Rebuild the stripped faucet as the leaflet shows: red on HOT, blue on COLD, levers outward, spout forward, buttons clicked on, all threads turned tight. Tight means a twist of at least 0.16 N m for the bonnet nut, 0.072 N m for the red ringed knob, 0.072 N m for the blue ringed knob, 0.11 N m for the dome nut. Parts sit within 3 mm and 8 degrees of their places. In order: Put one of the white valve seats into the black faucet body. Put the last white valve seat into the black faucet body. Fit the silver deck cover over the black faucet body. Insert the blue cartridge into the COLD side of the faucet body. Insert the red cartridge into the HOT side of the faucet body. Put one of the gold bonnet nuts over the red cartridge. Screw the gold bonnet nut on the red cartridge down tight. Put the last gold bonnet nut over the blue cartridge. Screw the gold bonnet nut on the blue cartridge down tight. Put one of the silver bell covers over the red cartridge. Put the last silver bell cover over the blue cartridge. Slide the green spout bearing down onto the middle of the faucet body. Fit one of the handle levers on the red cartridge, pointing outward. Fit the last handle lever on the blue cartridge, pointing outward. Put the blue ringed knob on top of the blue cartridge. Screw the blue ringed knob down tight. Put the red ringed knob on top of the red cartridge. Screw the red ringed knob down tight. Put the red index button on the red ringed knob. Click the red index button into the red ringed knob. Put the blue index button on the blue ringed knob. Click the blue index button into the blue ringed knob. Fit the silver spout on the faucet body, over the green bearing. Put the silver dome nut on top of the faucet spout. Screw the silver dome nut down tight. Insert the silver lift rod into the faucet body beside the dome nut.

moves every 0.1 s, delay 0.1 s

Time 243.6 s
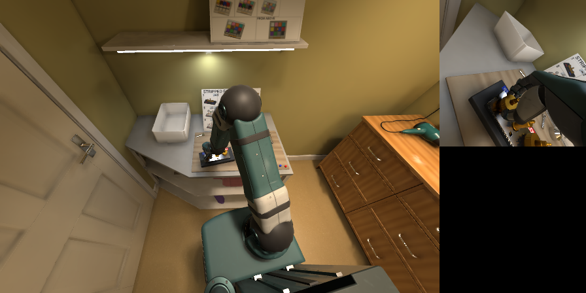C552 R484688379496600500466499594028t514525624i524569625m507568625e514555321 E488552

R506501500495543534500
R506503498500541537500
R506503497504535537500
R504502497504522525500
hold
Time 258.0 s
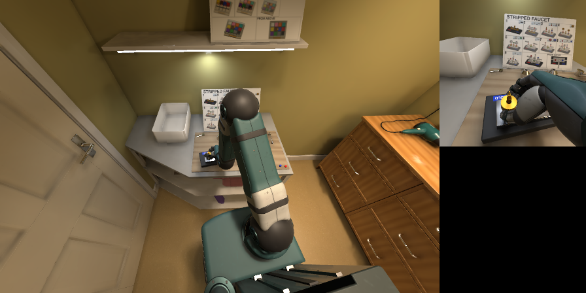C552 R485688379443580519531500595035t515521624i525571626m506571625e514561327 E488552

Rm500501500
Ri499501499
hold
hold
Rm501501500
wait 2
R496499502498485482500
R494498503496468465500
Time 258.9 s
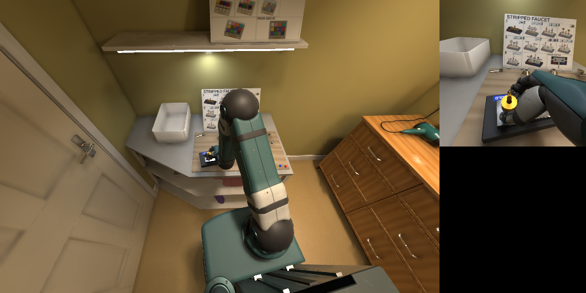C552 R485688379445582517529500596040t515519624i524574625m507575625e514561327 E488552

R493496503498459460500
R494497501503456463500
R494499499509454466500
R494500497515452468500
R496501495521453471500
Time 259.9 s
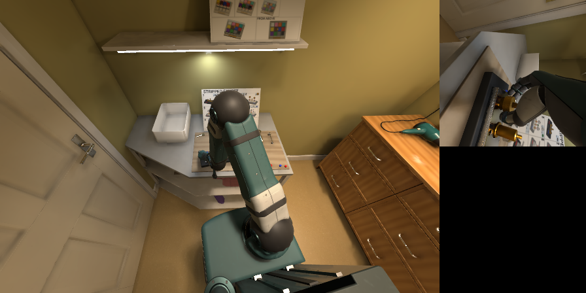C552 R484689378523572565406499534041t515519624i524574625m507575625e507560323 E488552

hold
R500500500500500500500
Rt500505500i500496500m500495500
R500500501499501500500
R501500501497501501500t500505500i500496500m500495500
R500500501497502501500t500499500i500496500m500495500
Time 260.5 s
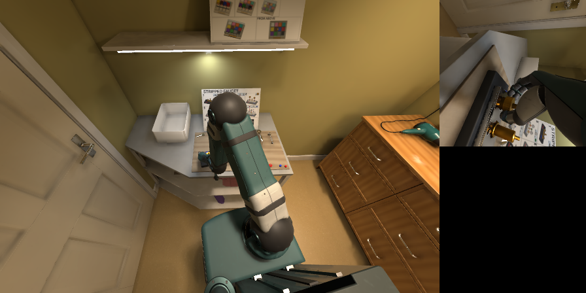C552 R484688378523570568405500532034t515522624i524571625m507570625e506561324 E488552

R500499501497502501500t500499500m499500500
R500499501495503502500t500501500i500501501m500499500
R500499501491506504500t501508499i499499500m500497499
R501498504481517511500t501514497i499496499m500494498
R501497506471529517500t501517496i499493498m499492497
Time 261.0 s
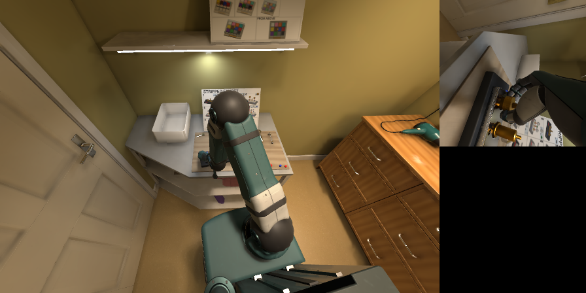C552 R484689378524579557408499540031t515523624i524570626m507569625e508558322 E488552

R501496507469537522500
R502496506473541525500i499493498m500492497
R503497505480544527500t503515496m500492498
R505499503485544529500
R505500501490544531500t504516496m500493498
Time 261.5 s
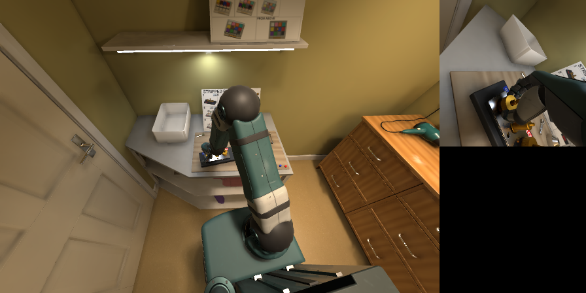C552 R484688379506600505451499587029t514525624i523568625m506567624e513555321 E488552

R506501499494543534500
R506502498500541537500
R506503497504536538500
R504502497504522525500
R502501498502508510500
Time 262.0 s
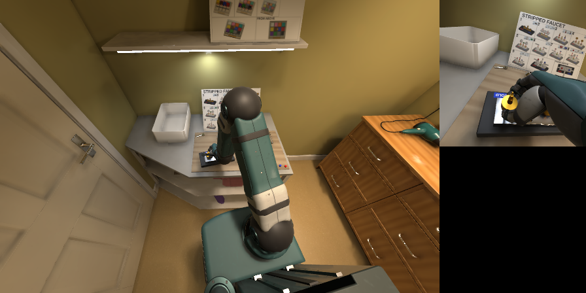C552 R485688379446582516528500596029t514525624i523568625m506568625e514561327 E488552

hold
hold
hold
R496499502498485482500t502508498i500497499m500496499
R493498503496468465500t499500500i500499500m500499500
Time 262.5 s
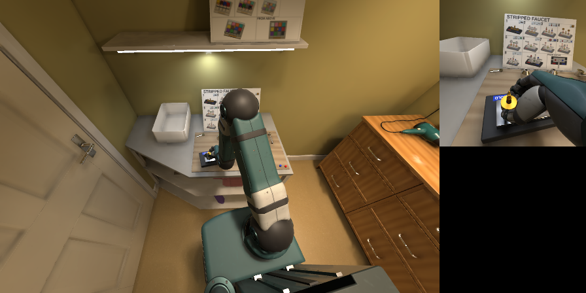C552 R485688379445582517529499596029t515525624i524569625m506568624e514561327 E488552

R492497502498459460500t499498500i500502500m500502500
R492498501503455463500t499496500i500504500m500504500
R493499499509453466500i500504500m500504500
R494499497515452469500i500502500
R496501495521454471500t500498500i500501500m500502500
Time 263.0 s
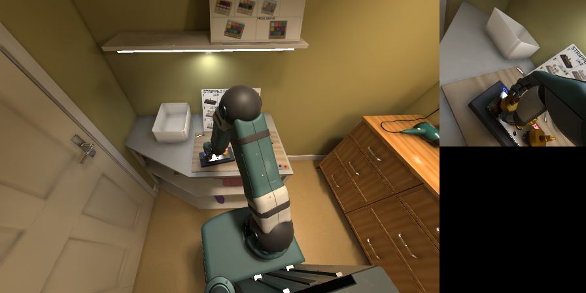C552 R484688379510599509445498583038t514520624i524573625m506572625e513555321 E488552

R497502493526456473500t501499500
R498504493533460476500i500501500m500501500
R499505493537466479500
R500503495526480487500
R500501497510493495500
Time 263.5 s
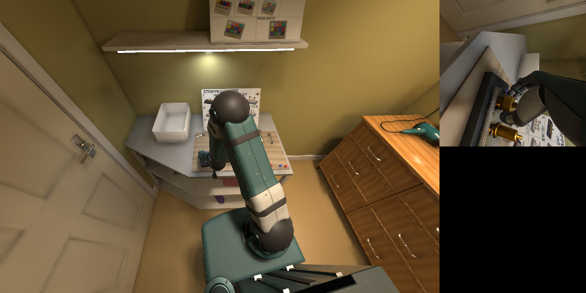C552 R484689378523572565406500534039t515520624i524574625m506574625e507560323 E488552

R500500499
R500500500500500500500
Rt500505500i500496500m500496500
R501500500499501500500
R501500500497502501500m500496500
R500500501497502501500t500499500i500496500m500496500
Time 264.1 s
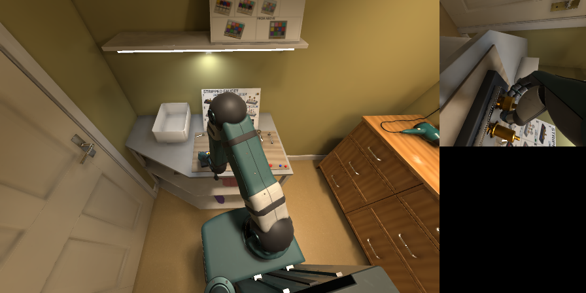C552 R484689378523570568405500532034t515522624i524571625m506571625e506562324 E488552

R500499501497502501500t500498500m500501500
R500499501495503502500t500501500i500501500m500501500
R500499502491506504500t501508499i500499500m500498499
R501498504481517511500t501513497i499496499m500494498
R501496506471529517500t501511498
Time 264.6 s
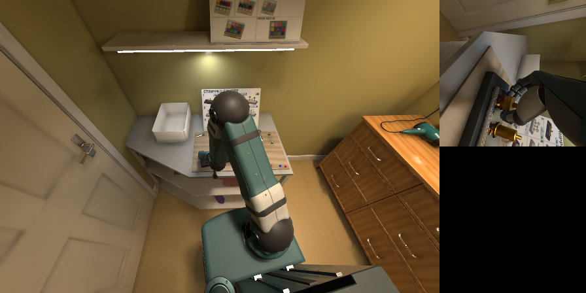C552 R484689379524579557408499540031t515524624i524569625m506570625e508558322 E488552

R501496507469537522500t501511498
R502497506474541525500t502511498i499494499m500495499
R504498505480544527500t502513497m500494499
R505499504484545529500t503514497
R506500502490544531500t503513498i499494499
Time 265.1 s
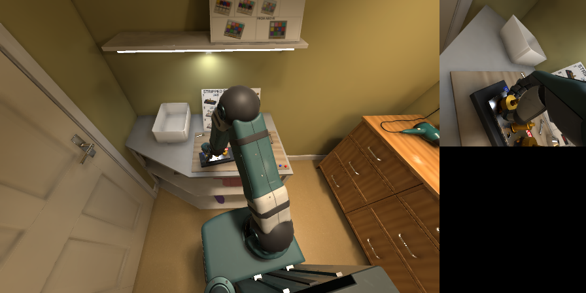C552 R484688379506600505450498587029t514525624i524569625m507568625e513555321 E488552

R506501500495543534500t503511498
R506503498500541537500t503513497
R506503497503535537500t503515496i499493498m500494498
R505502497504522525500t503516496m499493498
hold
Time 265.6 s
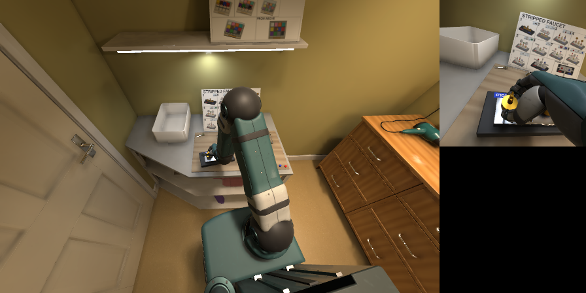C552 R485688379449585513524499597029t514525624i523568625m507568625e514560326 E488552

Rt504516496
R500500500500500500500
R499500500499498497500t502512498i500494499m500495499
R496499502497485482500t500504500i500498500m500498500
R494498503496470467500t499499500i500501500m500501500
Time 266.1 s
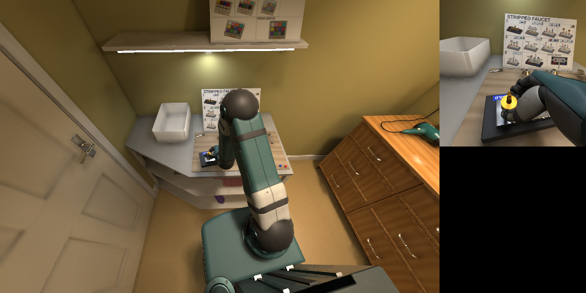C552 R485688379446583516527499596029t515525624i524569625m506568625e514560326 E488552

R493497502499460461500t499497500i499503500m500504500
R493498501503455462500t499496500i500505500m500505500
R494499499509453466500i500504500
R494500497515453469500t500497500
R495501495521454472500
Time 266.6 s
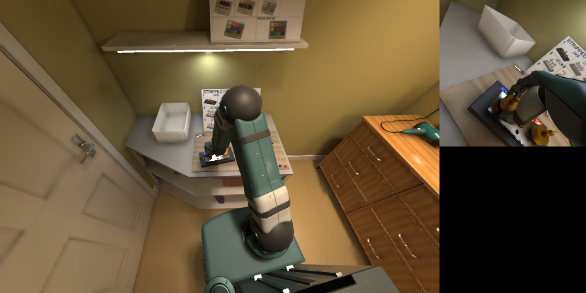C552 R484688379500600502460498592038t514520625i523573626m506573625e513555321 E488552

R496502493526455473500t501499500m501501500
R499503493533460475500
R499505493537466479500
R500504495526480487500
R500501497510493495500
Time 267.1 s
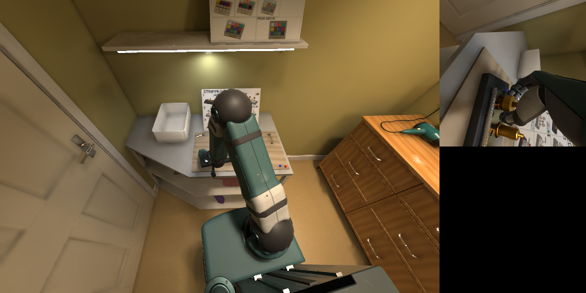C552 R484689379524576560407499538040t515519625i523574625m507574625e507560323 E488552

hold
R500500500500500500500
hold
Rt500507500i500495500m500495500
R501500500499501501500
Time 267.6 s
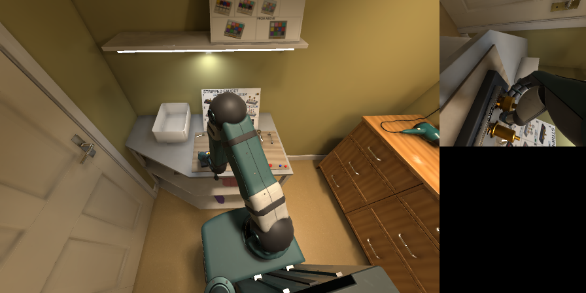C552 R484689378523569569405500532040t515519625i523574625m507574625e506562325 E488552

R501500500497502501500t500507499i500495500
R500499501497502501500t500500499i500495500m500495500
R499499501497502501500t501505499i500498500m500499500
R500499501495503502500t501511498i500496499m500497499
R500499501491506504500t502518496i499494498m500495498
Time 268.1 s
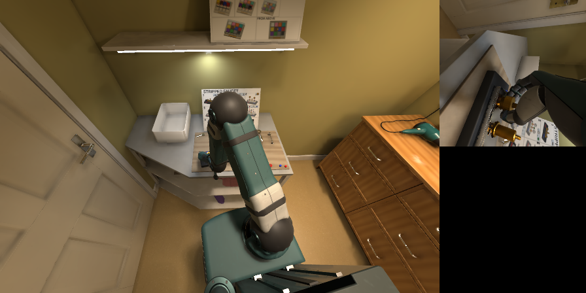C552 R484689378523573564406500535032t515522625i524568626m507569625e507560323 E488552

R500498504481517510500t502519496i499493498m499494498
R500497507471529517500t502512498i499495499m499496499
R502496507469537522500t502514497
R503497507474542525500t503515496i499494498m500494498
R504498505479544527500t502513497i499494498m500495498
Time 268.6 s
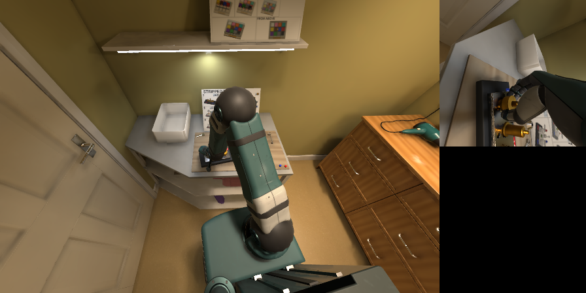C552 R484688379518597519431499572029t514525624i524568626m506569625e512555321 E488552

R505499504485545529500t502511497
R505500502490544531500t502510498i500495499
R506501500494543534500t503512497
R506502498500541537500t503514497i499494499m500495499
R507503497504536538500t503516496i499493498m500494498
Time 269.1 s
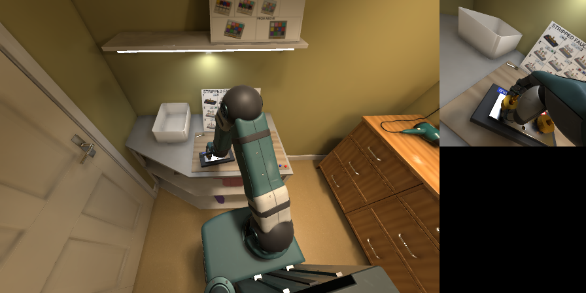C552 R484688379466594503504499600028t514525624i524568625m506569624e514558324 E488552

R505502498504522525500
hold
Ri498493498
hold
R500500500500498497500t502512497i499495498m500496499
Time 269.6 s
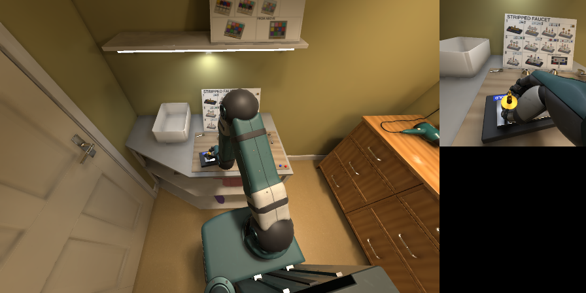C552 R485688379443580519531499595028t514525624i524568625m506568624e514562328 E488552

R497499502497485482500t501504500i500498500m500499500
R494498503495470467500t500499500i501501500m500501500
R493497502499460461500t499497500i500503500m500504500
R493498501504455462500t499496500i500505500m500505500
R494498499509453465500m500503500
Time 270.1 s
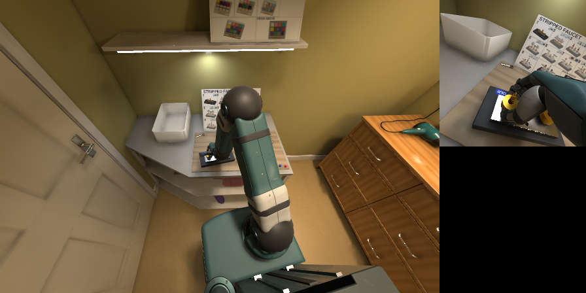C552 R485689379474597501494498600032t516523625i525570625m506570624e514556323 E488552

R494499497514453469500t499497499m500501500
R495501495521454471500t500499500m500500501
R496503493527455473500t500499500
R499504493533460476500m501501501
R499504493536466479500
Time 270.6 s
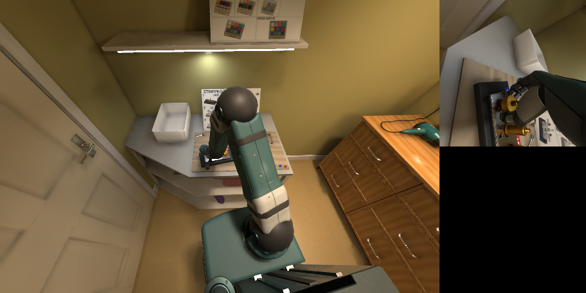C552 R484688379522592532420498560039t515519624i524573625m506573625e510556321 E488552

R500503495525480487500
R500501497510493495500i499501500
hold
R500500500500500500500
Rt500506500i500496500m500495500
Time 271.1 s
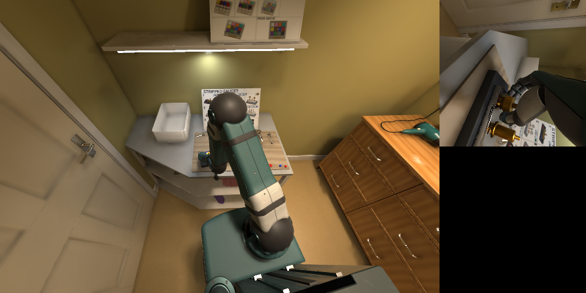C552 R484689378523569568405500532040t515519624i523574625m507574625e506562325 E488552

R500500501499501501500
R500500500498502501500i500496500m500495500
R500500500497502501500t500499500i500496500m500495500
R500500501496502501500i500496500m500499500
R500499501495503502500i500496500
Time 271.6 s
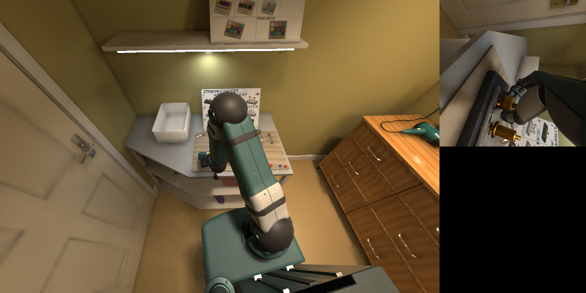C552 R484689378523572566406500534033t514522625i523569625m507569626e506561324 E488552

R501499502492506504500t501508499i500499500m500497499
R501498504481517510500t501514498i500496499m499494498
R501497506470529517500m499494498
R502496507469537522500i499495499
R502497506474541525500t503510498m500494498
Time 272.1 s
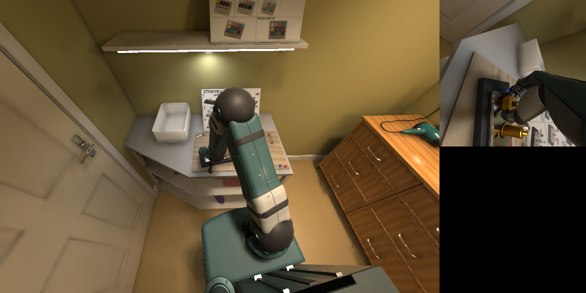C552 R484689379522592531421499561029t514524625i524568625m506568625e510557321 E488552

R503498505480543527500
R505499503485545529500t503511497
R506500501490545531500t503513497i500494498m500493498
R507502500494543534500t503515496
R506503498500540537500t502515496i499494498m500492497
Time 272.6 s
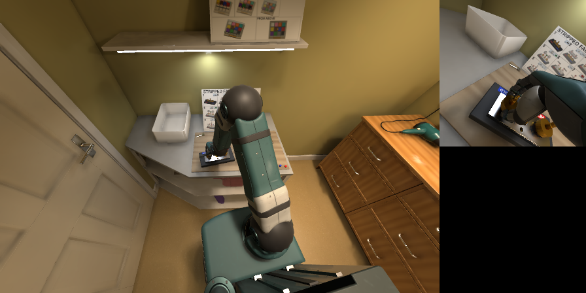C552 R484688379478598499489498599029t514524624i524567625m506568625e514556322 E488552

R507503496504535537500
R505502497504521525500
R502501498502508510500
R501500499
R500500499500500500500
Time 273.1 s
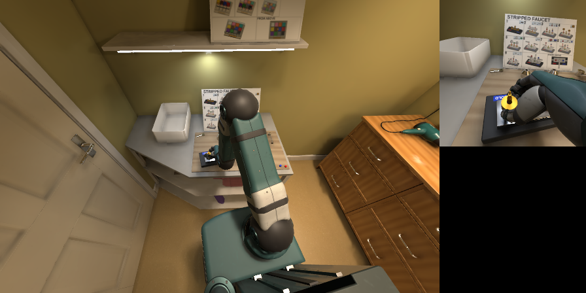C552 R485688379443580519531499595029t515524624i524568625m506568625e514562328 E488552

hold
hold
R497499501497485482500t501507498i500497499m500496499
R494498503495469465500t499500500i500499500m500499500
R493497502498459460500t499498500i500502500m500502500
R493498501503455463500t499496500i500504500m500504500
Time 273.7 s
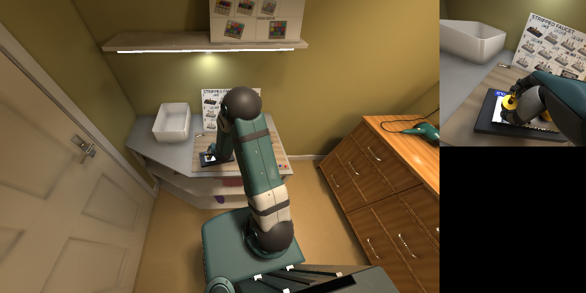C552 R485689379475597500494498600032t516523624i524569625m507569625e514556323 E488552

R494499499510453466500i500504500m500504500
R494499497515453469500
R496500495521454471500i500502500m500502500
R497502494526456473500t500499500
R498504493534460476500i500501500
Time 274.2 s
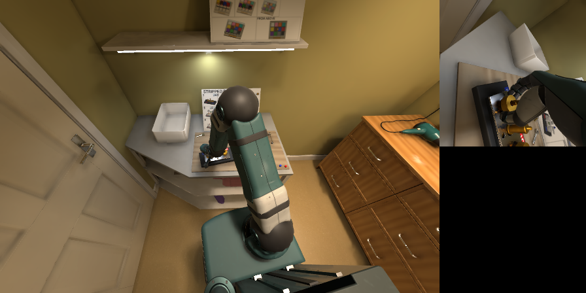C552 R484688379522592532421498561039t515520624i524573625m507574625e511556321 E488552

R499505492537466479500
R500503494525480487500
R500501498510493495500i500501500
hold
R500501500500500500500
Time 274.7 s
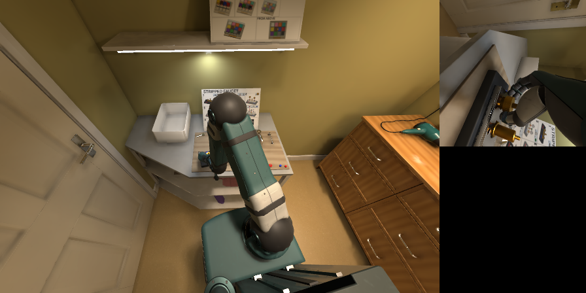C552 R484689378523569569405500532040t515519624i524574625m507574625e506562325 E488552

Rt500505500i500496500m500496500
R500500500498501500500
R500500500497502501500m500496500
R500499501497502501500t500499500i500496500m500496500
R500499501497502501500i500496500m500496500
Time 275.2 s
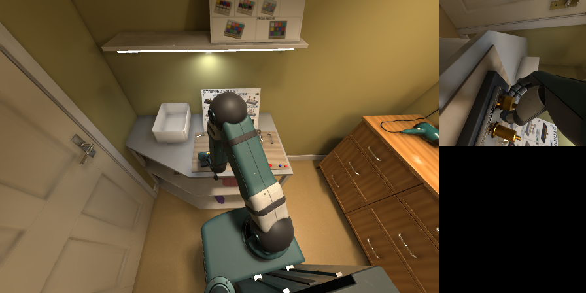C552 R484689378523571566406500533033t515522624i524571625m507570625e506562324 E488552

R500499501495503502500m500501500
R500499502491506504500t500501500i500501500m500499500
R501498504481517510500t501507499i500498500m500497499
R501497506471529517500t501513498i499495499m500494498
R502496507469537522500t501516497i499493499m499493498
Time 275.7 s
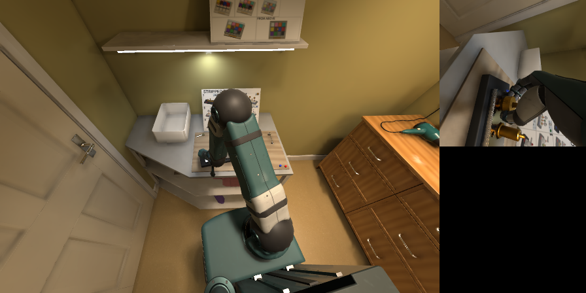C552 R484689379524586545413498550031t515523624i524568625m507568625e508558322 E488552

R503497506474541524500t501509498i499496499m499495498
R504498505480544527500
R505499503485545529500
R506500501490545531500t501509498i500496499m500495499
R507501500494543534500
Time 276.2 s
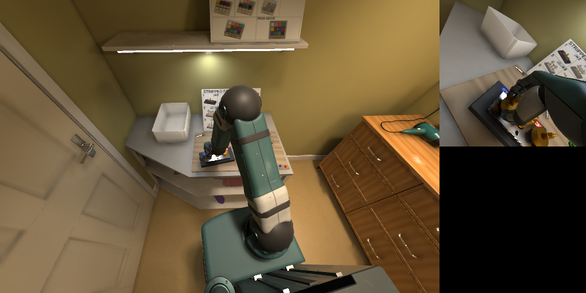C552 R484688379484599499481498598029t515524624i523567625m506568625e514556322 E488552

R507503498500541537500t501511498m500493499
R507504497504536537500t502512498i499495499m500492498
R505502497504521525500t502513497i499494498
R502501498502508510500
hold
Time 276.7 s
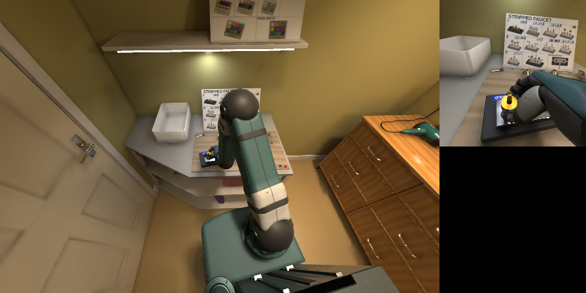C552 R485689379443580519530499595029t514524624i524568625m506568625e514561327 E488552

hold
Rt501510498i499495499m500495498
Rt500503500i500498500m500498500
Rt500499500i500501500m500501500
Rt500497500i500503500m500503500
Rt500496500i500504500m500504500
hold
Ri500502500m500503500
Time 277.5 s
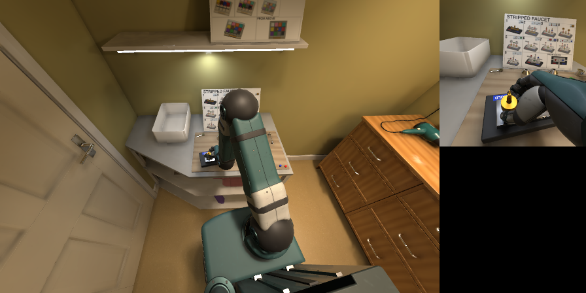C552 R485689379443580519531499595038t514520624i524572625m506573625e514562328 E488552

Ri500502500
Rt501500500
hold
Rt501500500
Ri499500500
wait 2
R496499502497485482500
R494498504495469465500
R493496503499459460500
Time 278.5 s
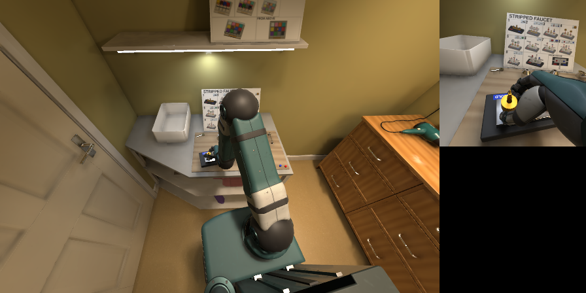C552 R485689379450585514523498597040t515520624i523574625m506574625e514560326 E488552

R494497501504455463500
R494499499509453466500
R494500497514453468500
R496501495521454471500
R497502493527456473500
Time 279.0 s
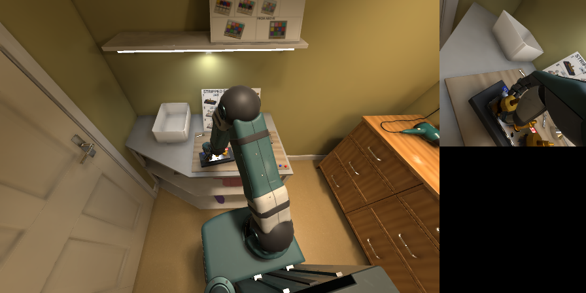C552 R484689379510599508445499583040t515520624i523574625m506574625e512556321 E488552

R499504493534460476500
R499505493537466479500
R499503495525480487500
R500501497510493495500
hold
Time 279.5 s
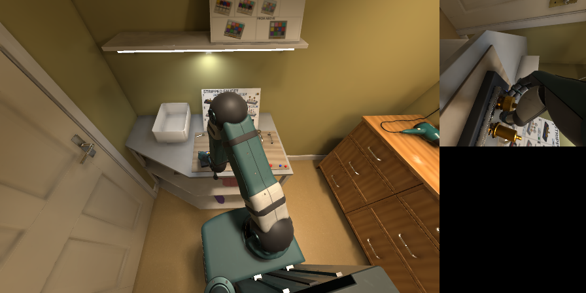C552 R484689378523570567406499533040t515520624i523574625m506574625e506562324 E488552

hold
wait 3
R501500501
hold
Ri501501500
hold
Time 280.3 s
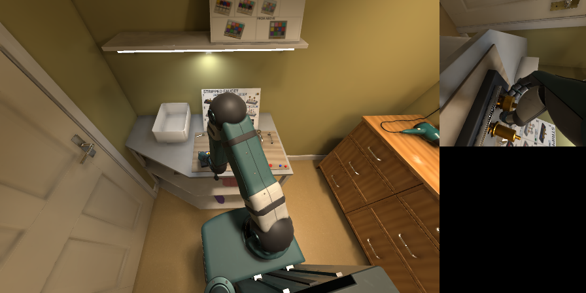C552 R484689379523569569405499532040t515520624i524574625m506574625e506562325 E488552

hold
R500501499499500500500t500505500i500495500m500496500
R500500499497501500500
R500500500497502501500i500495500m500496500
R500500501497502501500t500499500i500495500m500496500
R500500501495503501500i500499500m500495500
R500499502491506503500t500504500i500499500m500499500
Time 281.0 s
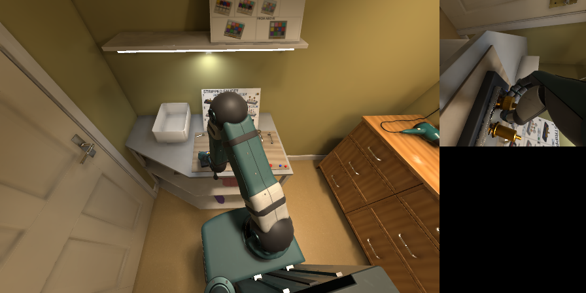C552 R484689378523573565406500534033t515522624i524569626m506569625e507561324 E488552

R501498505480517510500t501511498i500496499m500497499
R501497507471529517500t501516496i499493498m500495497
R502497507470537522500t502513497m500495498
R503497506474542525500t502513497i499493498m500494498
R504498505480544527500t503514497
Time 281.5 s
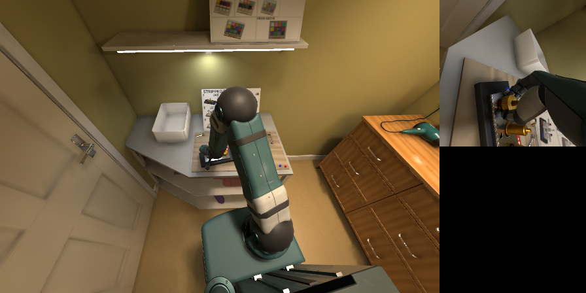C552 R484689379515598514437499578029t514525624i523569625m506568624e512556321 E488552

R505499503485545529500
R505500501490544531500t503511498i499494499m500496499
R506501500494543534500t503513497m500495499
R506502498500541537500t503514497i499493499
R506503497504536537500i499493498
